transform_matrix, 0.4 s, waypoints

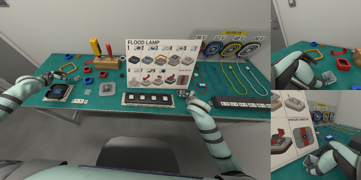R 471 -268 21, 54 37 -75, 57 -83 0, 22, tips 13 15 105, 13 63 105, 6 37 59. L 526 509 69, 50 -49 -72, -70 -72 0, 34, tips 13 -8 105, 13 -71 106, 5 -37 63. Base. Camera 146 7 532, 54 5 -84, 7 -100 -1
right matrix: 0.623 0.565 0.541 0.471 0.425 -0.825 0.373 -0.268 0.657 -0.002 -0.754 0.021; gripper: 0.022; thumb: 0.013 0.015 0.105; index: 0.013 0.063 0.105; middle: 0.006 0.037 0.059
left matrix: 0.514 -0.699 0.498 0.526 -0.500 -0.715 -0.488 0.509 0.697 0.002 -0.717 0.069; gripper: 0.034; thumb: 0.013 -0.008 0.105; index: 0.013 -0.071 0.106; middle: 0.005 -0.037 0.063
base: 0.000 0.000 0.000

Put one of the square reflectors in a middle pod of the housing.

right matrix: 0.623 0.565 0.541 0.470 0.425 -0.825 0.373 -0.267 0.657 -0.002 -0.754 0.066; gripper: 0.003; thumb: 0.013 0.026 0.103; index: 0.014 0.052 0.104; middle: 0.006 0.037 0.055
left matrix: 0.514 -0.699 0.497 0.527 -0.500 -0.715 -0.488 0.509 0.697 0.002 -0.718 0.069
